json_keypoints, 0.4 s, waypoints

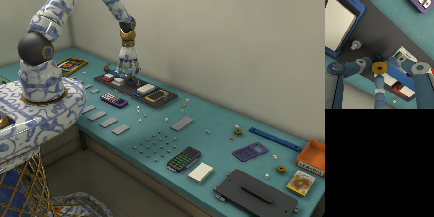R 544 55 868, 0 -1 -100, -12 99 -1, 36, tips 0 -26 146, 23 13 146, -22 13 146. Base. Camera -449 -952 1516, 67 54 -51, 63 -77 2
{"arm": {"points": [543.7, 55.4, 988.2, 547.2, 26.7, 868.4, 540.3, 82.6, 868.0], "thumb": [0.0, -26.1, 146.4], "index": [22.6, 13.4, 146.2], "middle": [-22.5, 13.1, 146.5]}, "base": [0.0, 0.0, 0.000]}

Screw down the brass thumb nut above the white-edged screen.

{"arm": {"points": [543.7, 54.9, 988.2, 565.0, 42.9, 868.2, 522.5, 66.4, 868.2], "thumb": [0.0, -21.9, 146.3], "index": [19.6, 11.4, 146.2], "middle": [-18.5, 11.1, 146.5]}, "base": [-0.2, 0.1, 0.000]}
